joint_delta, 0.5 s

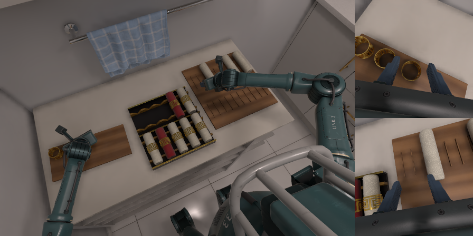R joints 97 40 -110 90 -117 54 63, 627 -218 91, 58 -1 -82, -2 -100 0, 54. L joints 69 60 -76 89 51 -56 -133, 619 386 79, 64 11 -76, 17 -99 0, 55. Torso joints 324. Base. Camera 168 171 893, 40 -20 -90, -44 -90 0

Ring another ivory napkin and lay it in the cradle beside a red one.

R481530506427543456390500 B500500500
